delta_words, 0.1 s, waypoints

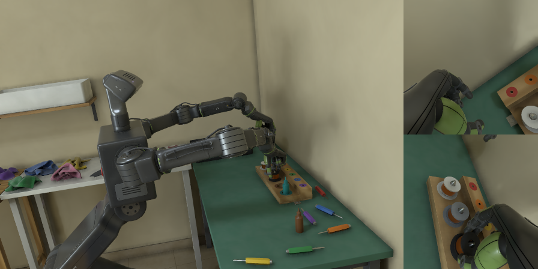R 236 609 1342, 2 100 -2, 59 0 81, 35, tips 15 20 124, 24 68 126, 7 71 125, -10 43 57, -22 41 52. L 250 515 1552, 4 100 -3, -100 4 -9, 25, tips 15 -19 124, 15 -75 125, 6 -43 74, -10 -40 66, -21 -39 60. Base. Camera 663, -4 29 96, 99 12 0

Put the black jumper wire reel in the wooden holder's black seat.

R down 7 tipaway 0 close 15t501507499i499494499m500497499r500500500l501499500 L right 0 tipaway 0 close 1t500500500i500499500m500500500r500500500l500500500 B500500500
